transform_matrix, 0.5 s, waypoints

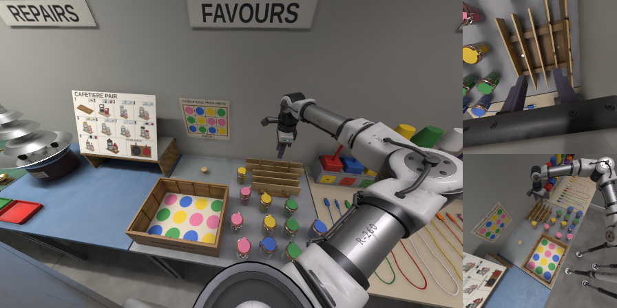R 803 -17 961, 0 -1 -100, 99 17 0, 43. Base. Camera 249 26 1412, 70 23 -67, 31 -95 0
matrix: -0.167 0.986 0.003 0.803 0.986 0.167 -0.006 -0.017 -0.007 0.002 -1.000 0.961; gripper: 0.043
base: 0.000 0.000 0.000

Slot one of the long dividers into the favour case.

matrix: -0.168 0.986 0.005 0.816 0.986 0.168 -0.007 -0.017 -0.008 0.004 -1.000 0.924; gripper: 0.036
